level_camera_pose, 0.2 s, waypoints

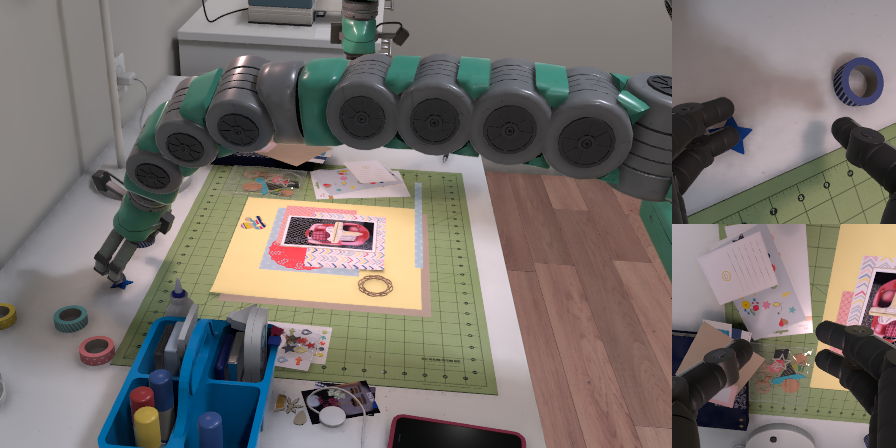R 49 452 1253, -1 100 4, 5 4 -100, 45, tips 0 -31 146, 12 30 146, -12 31 147. L -282 598 962, -34 86 37, 44 -21 87, 67, tips 0 43 143, 12 -42 144, -12 -40 144. Camera 1377, 2 49 87, 100 -4 0
R512613563499600504505504400045t500500500i500500500m500500500 L429650490466586537544479587067t500500500i500500500m500500500

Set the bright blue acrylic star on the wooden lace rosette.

R512613563500600504506504400045i500501500m500499500 L434650485477591534542478588070m500495500
